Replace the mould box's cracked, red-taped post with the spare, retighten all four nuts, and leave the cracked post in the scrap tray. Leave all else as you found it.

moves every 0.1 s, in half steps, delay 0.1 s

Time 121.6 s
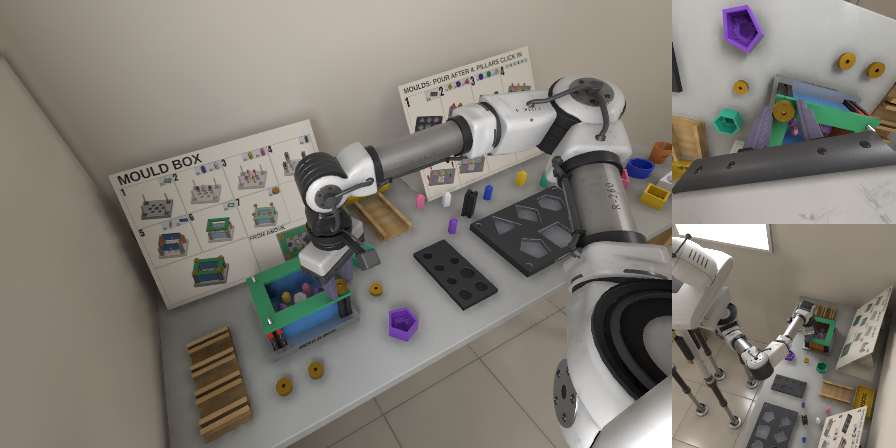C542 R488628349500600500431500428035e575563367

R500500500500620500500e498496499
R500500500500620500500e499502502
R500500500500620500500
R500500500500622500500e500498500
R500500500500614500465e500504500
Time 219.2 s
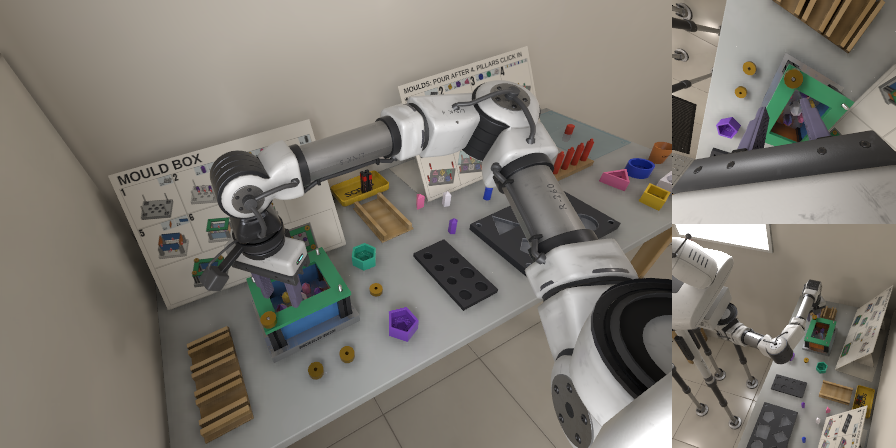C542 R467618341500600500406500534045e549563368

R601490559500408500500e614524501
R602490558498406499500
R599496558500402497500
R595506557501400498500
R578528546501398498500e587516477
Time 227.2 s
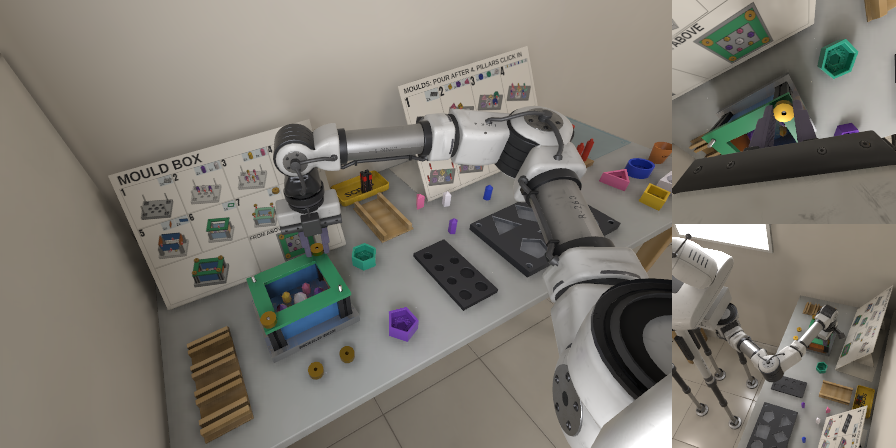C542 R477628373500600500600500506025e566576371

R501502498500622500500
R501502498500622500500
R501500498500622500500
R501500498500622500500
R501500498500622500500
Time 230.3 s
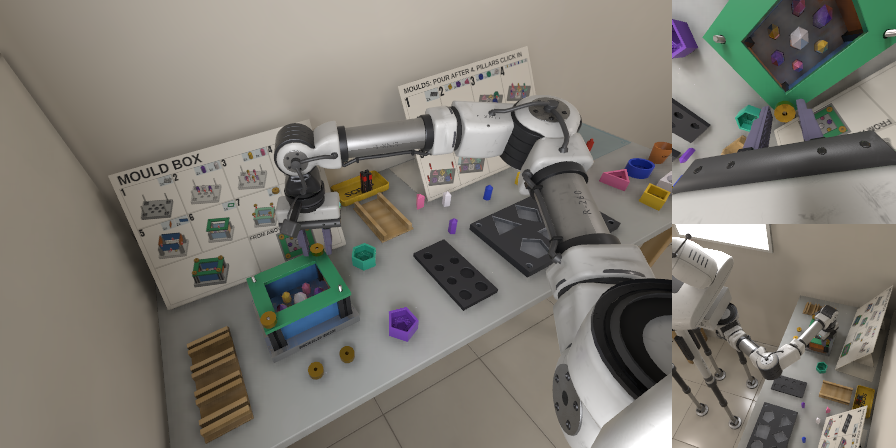C542 R477628373500600499400500491035e566571370

R500500500500380500500
R500500500500380500500
R500500500500378500500
R500500500500378500500
R500500500500380500500
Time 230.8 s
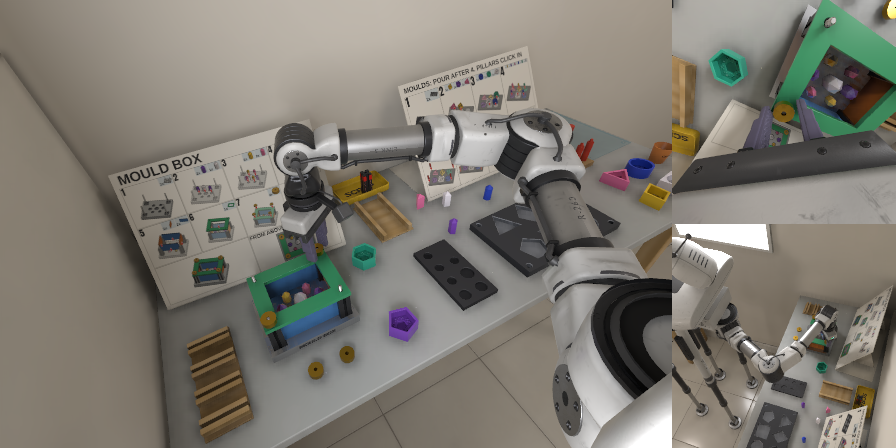C542 R477628373500600500465500406035e566577371

R500500500500380500500
R500500500500380500500
R500502500500380500500
R500502500500378500500
R500500500500378500500
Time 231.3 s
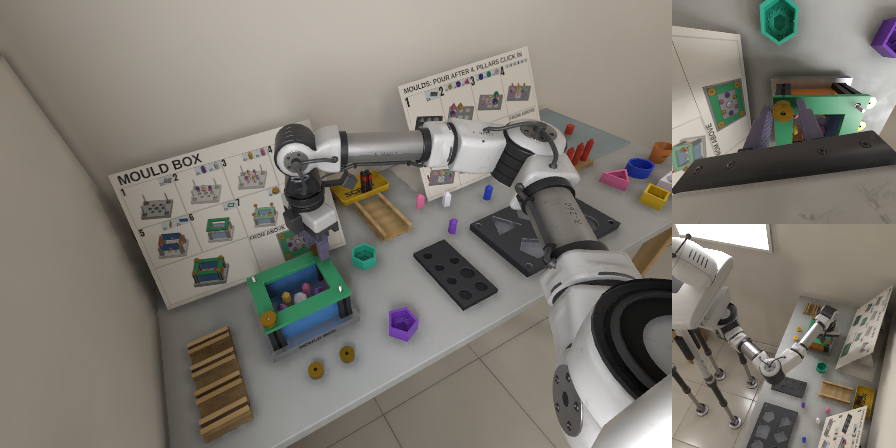C542 R477628373500600500569500428035e566581372

R500498500500380500500e493520502
R500500500500380500500e500498500
R500502500500380500500e504484498
R500500500500378500500
R500500500500378500500
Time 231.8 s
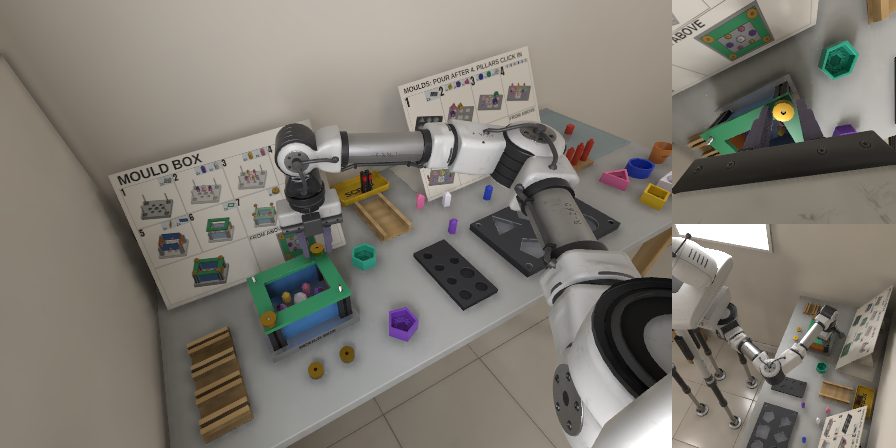C542 R477628373500600500595500531035e566582372

R500500500500380500500
R500500500501388498465
R500500500501428498500
hold
hold
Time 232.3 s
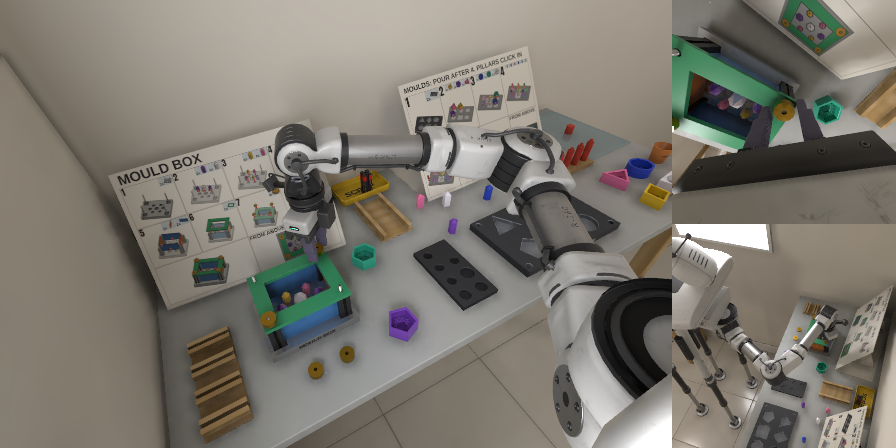C542 R477628373500600500537500593034e565584373

hold
hold
R500500500500508500500
R500500500500550500500
R500500500500594500500
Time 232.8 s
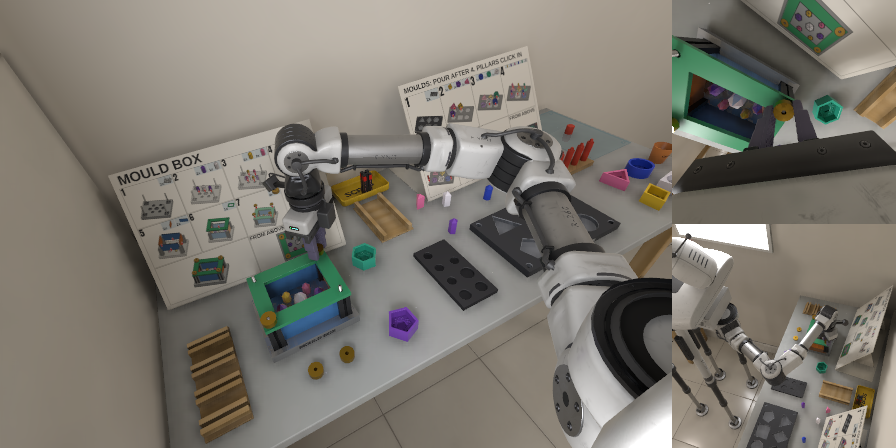C542 R477628373500600500543500590026e565584373

R500500500500616500500
R500500500500620500500
R500500500500622500500
R500500500500622500500
R500500500500620500500
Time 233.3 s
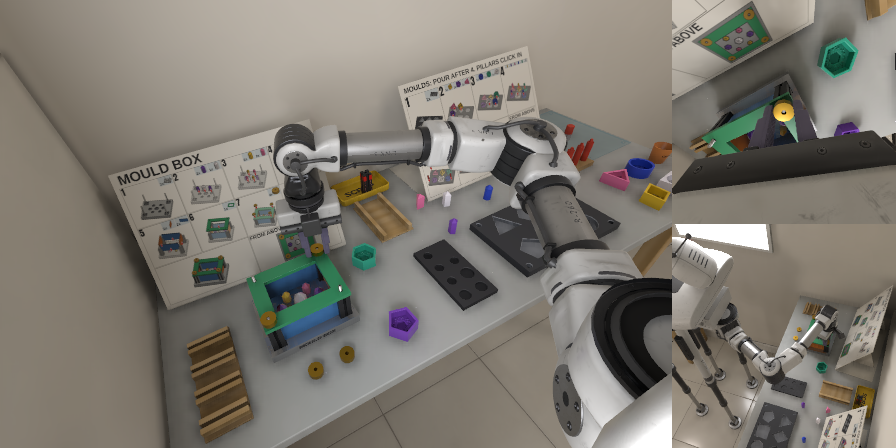C542 R477628373500600500600500505026e565580372

R500500500502620501500e504490498
R502500501502622501500
R503500500500622500500
R503500500500620500500
R501500498500620500500
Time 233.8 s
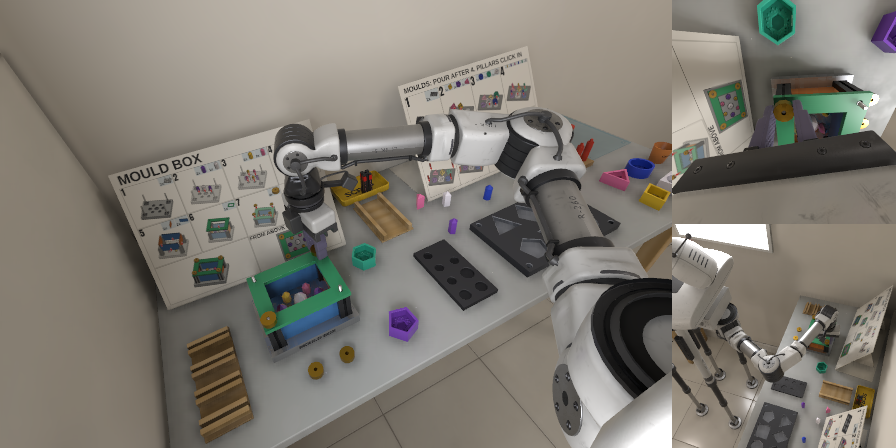C542 R477628373500600500548500412025e566576371

R501500498500620500500
R501500498500622500500
R501500498500622500500
R501500498500620500500
R501500498500620500500
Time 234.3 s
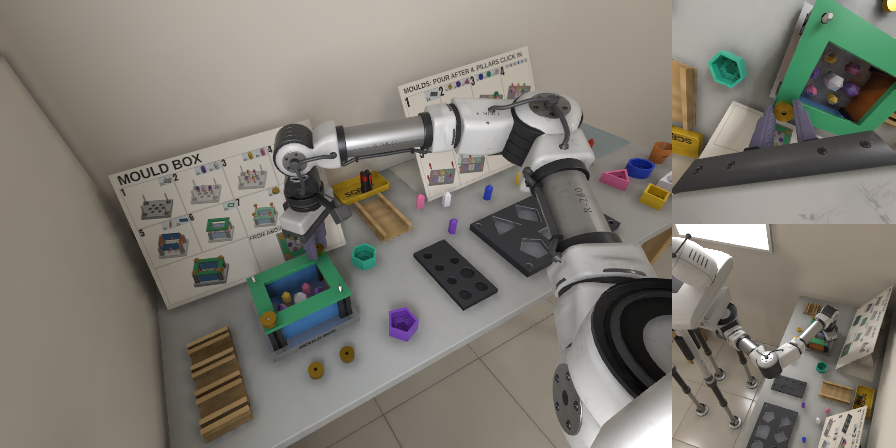C542 R477628373500600500442500419025e566569370

R501500498500620500500
R501500498500622500500
R501500498500622500500e502492497
R501500498500620500500e502506501
R501500498500620500500
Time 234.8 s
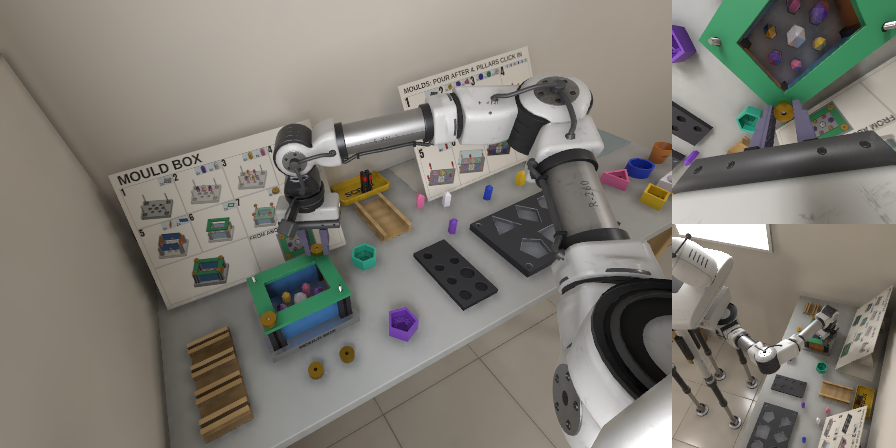C542 R477628373500600500402500517025e566563368

R501500498500620500500e502504501
R501500498500612500515e502510504
R501500498500572500510
hold
R498500499500504500500
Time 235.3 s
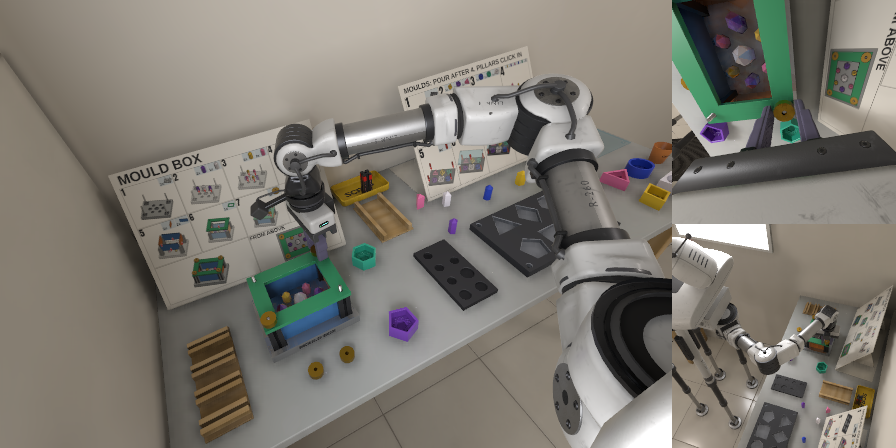C542 R477628373500600500450500587037e566563368

hold
R500500500
hold
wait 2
R500500500500450500500
R500500500500400500500
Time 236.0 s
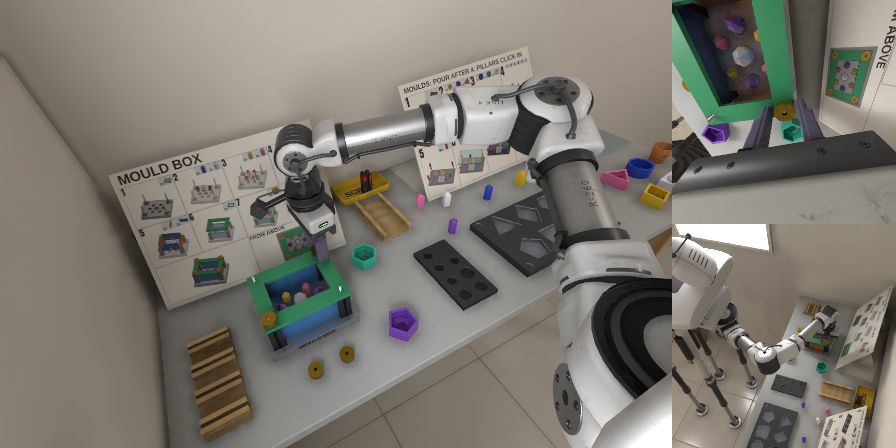C542 R477628373500600500450500587035e566563368

R500500500500380500500
R500500500500380500500
R500502500500380500500
R500500500500380500500
R500500500500378500500e499532507
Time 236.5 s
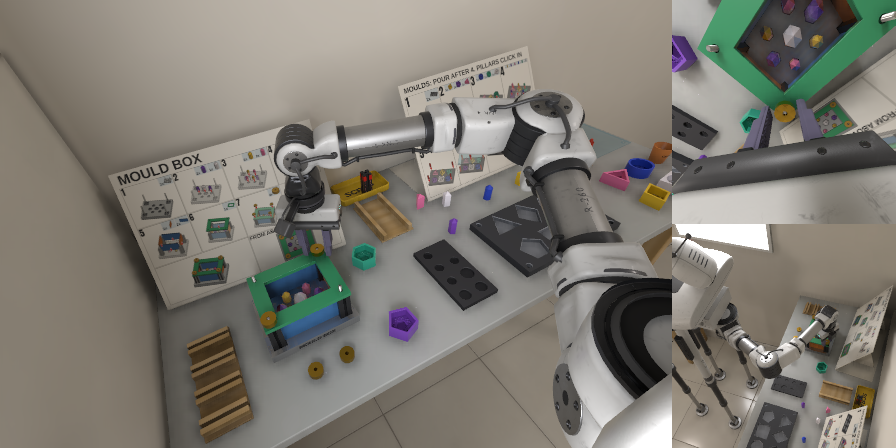C542 R477628373500600500400500502035e566570370

R500500500500378500500
R500500500500380500500
R500500500500380500500
R500500500500380500500
R500500500500380500500
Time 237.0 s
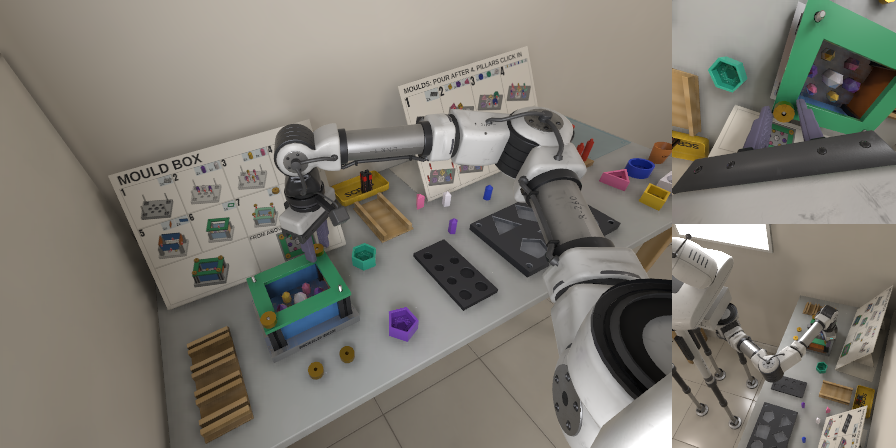C542 R477628373500600500455500411035e566576371

R500502500500378500500
R500500500500378500500
R500500500500380500500
R500500500500380500500
R500500500500380500500
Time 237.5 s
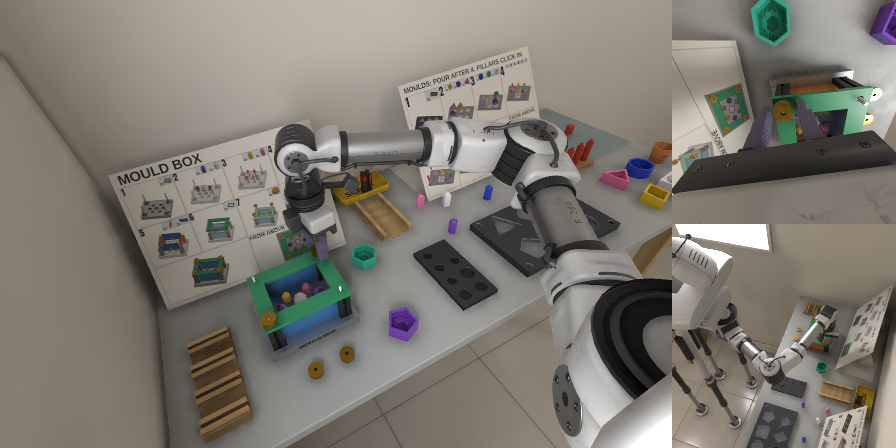C542 R477628373500600500561500421035e566581372

R500500500500380500500
R500500500500378500500
R500500500500378500500e498490499
R500500500500380500500
R500500500500380500500
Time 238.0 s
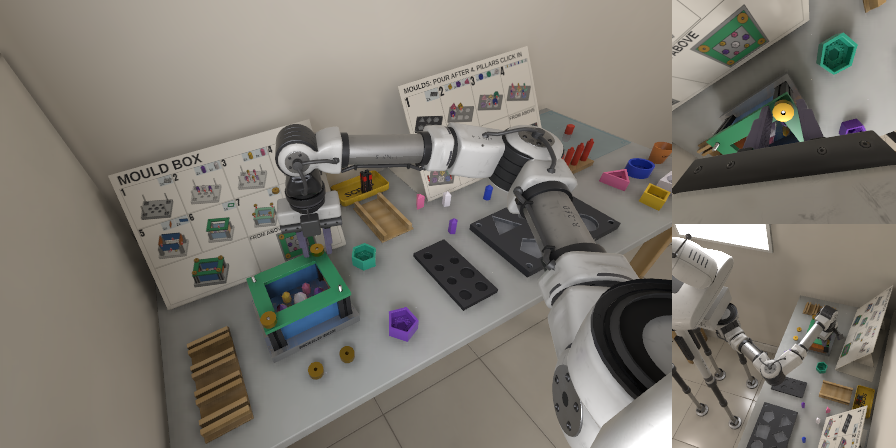C542 R477628373500600500598500521035e566583372

R500500500500380500500
R500500500501388498465
R500500500501428498500
hold
R500500500500496500500
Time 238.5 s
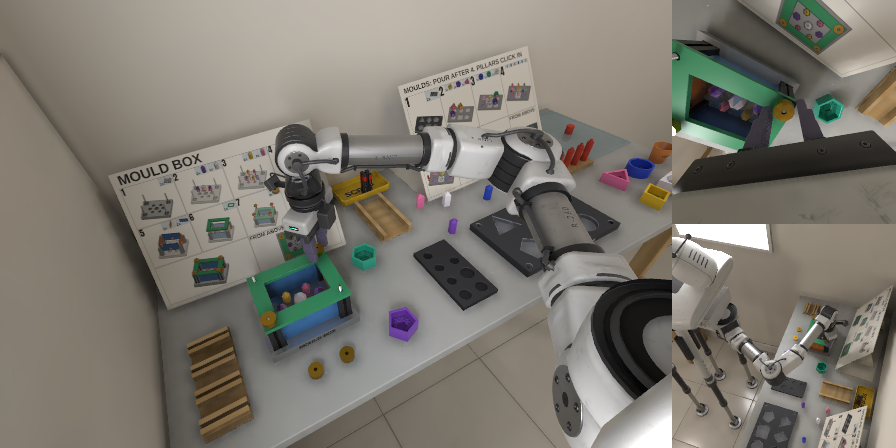C542 R477628373500600500538500592035e565584373

hold
hold
R500500500500508500500
R500500500500550500500
R500500500500596500500
